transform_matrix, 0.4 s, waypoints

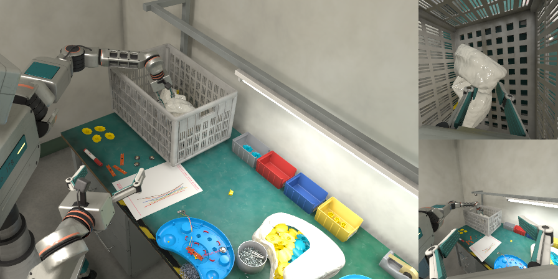R 480 -118 610, 12 98 -13, 98 -9 20, 144. L 487 793 169, 28 14 -95, -84 -45 -31, 45. Camera 710 -816 1346, 0 76 -65, 99 8 9
right matrix: -0.180 0.976 0.120 0.480 0.150 -0.093 0.984 -0.118 0.972 0.195 -0.130 0.610; gripper: 0.144
left matrix: 0.467 -0.838 0.284 0.487 -0.884 -0.447 0.137 0.793 0.012 -0.314 -0.949 0.169; gripper: 0.045

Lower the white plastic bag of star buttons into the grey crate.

right matrix: -0.180 0.976 0.120 0.479 0.150 -0.093 0.984 -0.119 0.972 0.195 -0.130 0.610
left matrix: 0.476 -0.776 0.413 0.477 -0.879 -0.418 0.229 0.780 -0.005 -0.472 -0.881 0.331
